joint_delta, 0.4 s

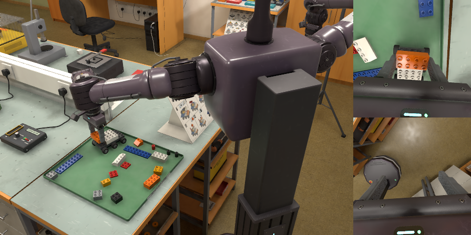R joints -5 117 -4 106 -73 23 110, 389 -474 302, 0 0 -100, 0 -100 0, 110. L joints 62 62 -78 67 -73 -7 28, 488 473 79, 0 0 -100, 90 43 0, 62. Torso joints 815. Base. Camera -724 498 970, 78 -25 -57, -32 -95 -3

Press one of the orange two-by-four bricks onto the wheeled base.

L486488496486519500496490 B500500500
